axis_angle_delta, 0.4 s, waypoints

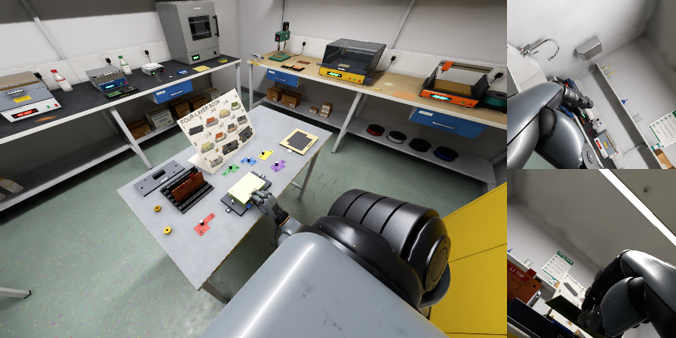R 403 -330 56, 97 8 -23, 23 3 97, 0, tips 16 32 124, 23 43 115, 6 44 116, -13 38 59. L 297 521 451, 83 -53 15, -54 -84 1, 96, tips 17 13 122, 29 -106 123, 6 -107 125, -18 -107 121. Base. Head -44 47. Camera 107 -55 664, 49 -47 -73, -69 -72 0

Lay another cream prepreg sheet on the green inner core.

right position: 0.0 0.0 -0.7; rotation: -0.31 0.95 -0.08 1.1; thumb: 0.2 2.3 -0.8; index: -0.1 -0.9 -0.7; middle: 0.0 -0.8 -0.5; ring: 0.0 0.0 0.0
left position: 0.0 0.0 0.0
base: 0.0 0.0 0.0
